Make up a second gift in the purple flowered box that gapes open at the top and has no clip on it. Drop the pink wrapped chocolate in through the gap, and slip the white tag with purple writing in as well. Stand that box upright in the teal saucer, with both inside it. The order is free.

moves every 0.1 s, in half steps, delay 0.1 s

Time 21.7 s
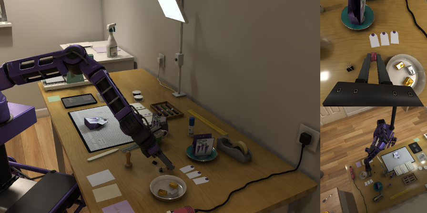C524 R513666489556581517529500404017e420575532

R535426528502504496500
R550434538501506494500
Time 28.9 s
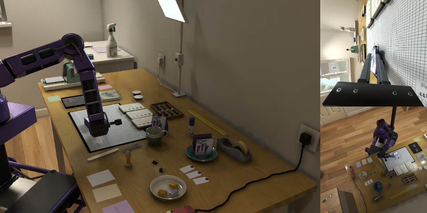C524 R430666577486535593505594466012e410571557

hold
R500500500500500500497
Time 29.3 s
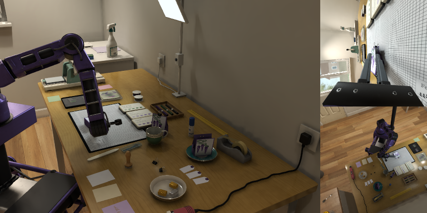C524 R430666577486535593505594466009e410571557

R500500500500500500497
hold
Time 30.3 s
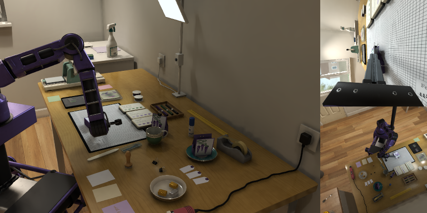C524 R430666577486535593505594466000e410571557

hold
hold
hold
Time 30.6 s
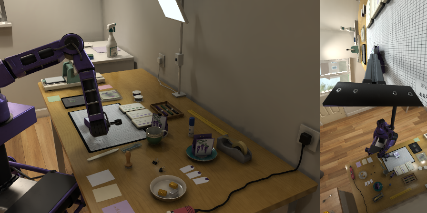C524 R430666577486535593505594466000e410571557

hold
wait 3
R497486490
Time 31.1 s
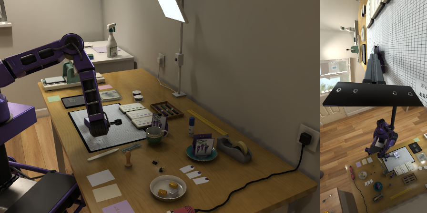C524 R430666577486535593505594466000e410571557

R497474477
R493470459
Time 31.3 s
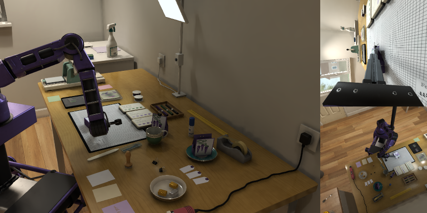C524 R430665576486535593505594466000e410570557

R493472443
R494472435500500498500
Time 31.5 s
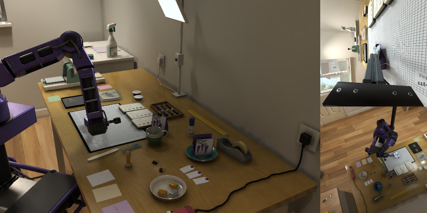C524 R430662572487535593505594466000e410568556

R502472434498500498500e508482467
R523470438491502493500
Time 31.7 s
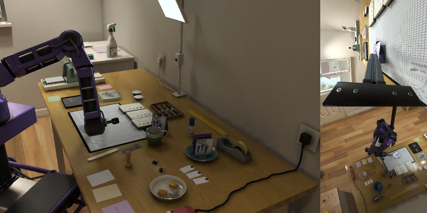C524 R429658563487535593506594465000e411566551

R547470443485506488500
R570474456478506485500
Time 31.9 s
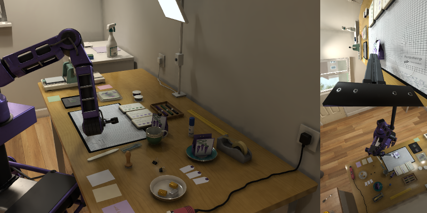C524 R431655558489538592507593463000e411564549

R589476464474508481500
R594478471472510479500e483472506
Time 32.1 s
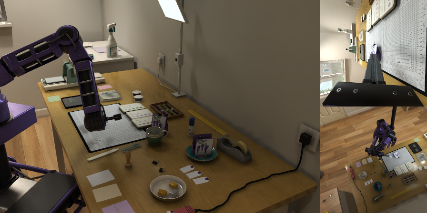C524 R441652552495548588512587453000e409560549

R596480471472510479500e485476506
R596482471472510479500e489486509
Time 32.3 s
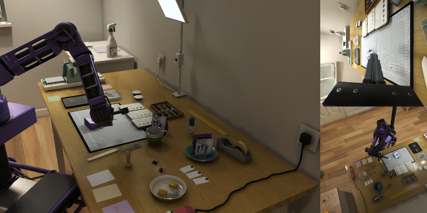C524 R451649548502557582517581444000e408557550

R596484469472510479500e491492511
R596484469472510479500e493498511
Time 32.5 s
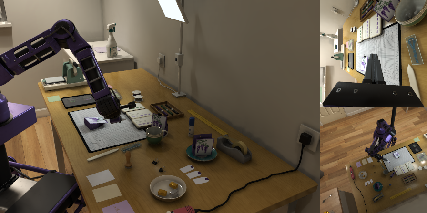C524 R459648546507563577521575437000e407557550

R596484469472510479500e497504512
R596486469472510479500e499508512
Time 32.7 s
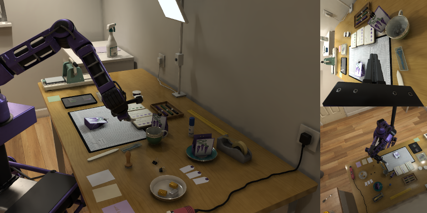C524 R472646541517571568525564427000e407557552

R596488469470510478500e501510510
R596490469470510478500
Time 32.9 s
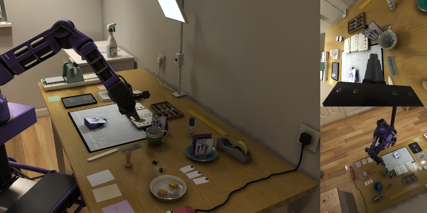C524 R480644539523575562526557422000e407557552

R596490469473510477500
R596492469473510477500
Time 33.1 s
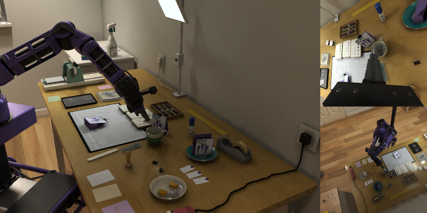C524 R491643535531579552527545415000e407559553

R596492467472510479500
R596492467472510479500
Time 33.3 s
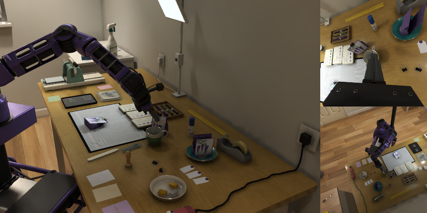C524 R501642532539581543528534410000e409562554

R595494465471510476500
R594496467471510476500e517540496
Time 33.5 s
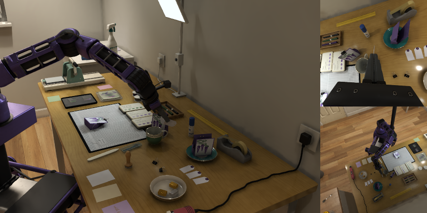C524 R512641528547582533527523406000e411567553

R594498467472510479500e520544486
R593498466474510479500e520548482
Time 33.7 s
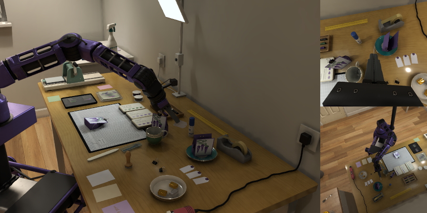C524 R522640525554581522525510404000e412571553

R584498472474508479500e521542478
R565498477480506484500e515526476
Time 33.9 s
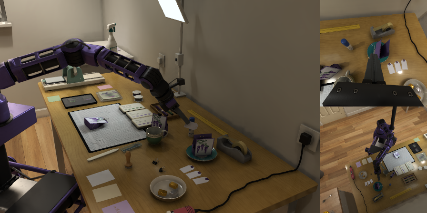C524 R535639520562578510521496402000e416578549

R544500485487504488500e510520481
R521500490e503512492
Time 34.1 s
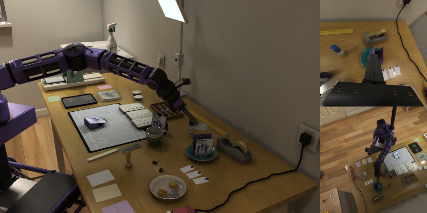C524 R541639518566575504519488403000e417581547

R506502497498502498500e502504498
hold
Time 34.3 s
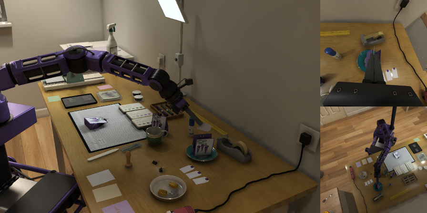C524 R542639518567574503519487403000e418581546

hold
hold
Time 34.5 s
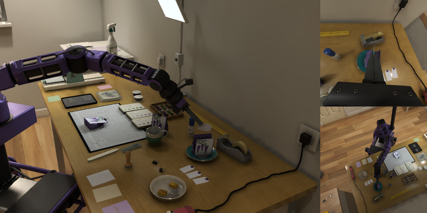C524 R543639517568574502518486403000e418581546

hold
hold
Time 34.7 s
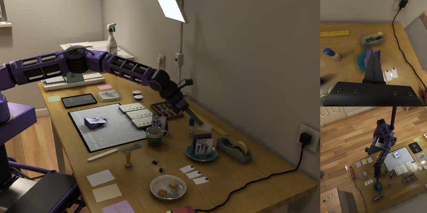C524 R543639517568574502518486403000e418581546

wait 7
R500512500500504500500
R500524498500508500500
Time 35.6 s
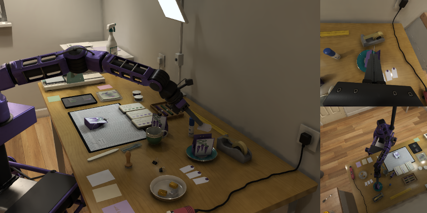C524 R543639517568574502518486403000e418581546

R500530496
R500528496e500504496
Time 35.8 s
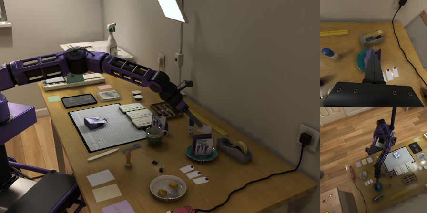C524 R543643517568574500515486402000e418584547

R500528496e503500490
R500524496e503502492
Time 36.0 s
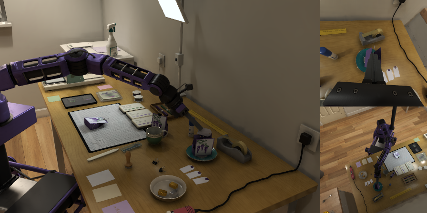C524 R543645517568574500515486402000e418584547

R500514498e502504496
hold
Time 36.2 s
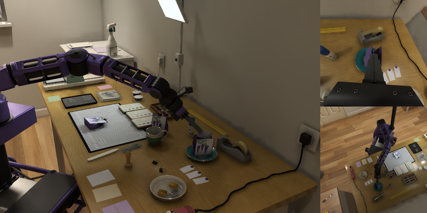C524 R543648516568574500515486402000e418584546

hold
hold
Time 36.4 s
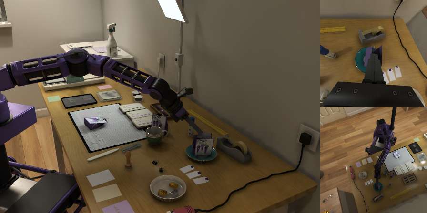C524 R543648516568574500515486402000e418584546

R500500500
hold
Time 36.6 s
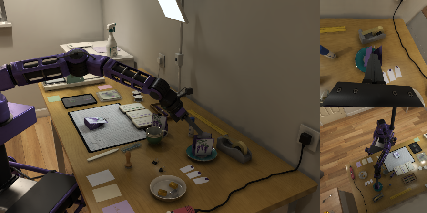C524 R543648516568574500515486402000e418584546

hold
hold
R500500500500500500512
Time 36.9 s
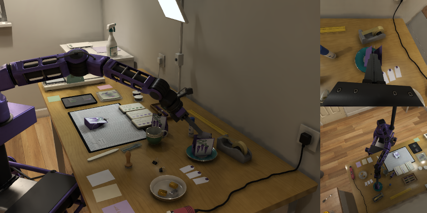C524 R543648516568574500515486402000e418584546

hold
hold
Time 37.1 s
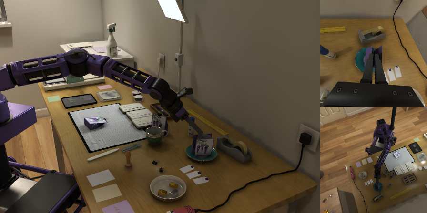C524 R543648516568574500515486402011e418584546

hold
hold
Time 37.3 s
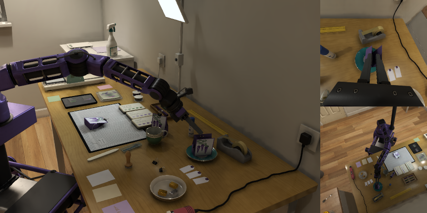C524 R543648516568574500515486402012e418584546

hold
hold
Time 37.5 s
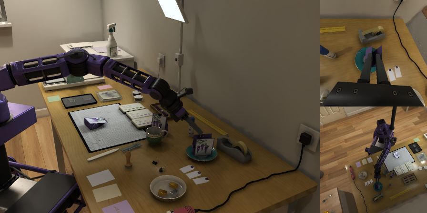C524 R543648516568574500515486402012e418584546

hold
R492482501500500500540
R482462500500500500540
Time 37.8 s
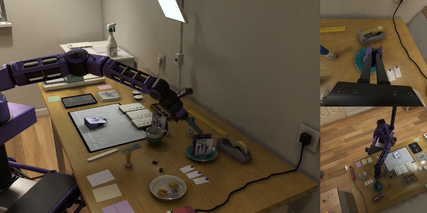C524 R542648516568574500515486402012e418584546

R474442501500500500540
R468432500500500500532
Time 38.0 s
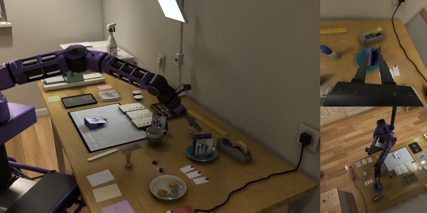C524 R540643516568573500514486402035e417581548

R466428500e473440523
R468434500e476446517
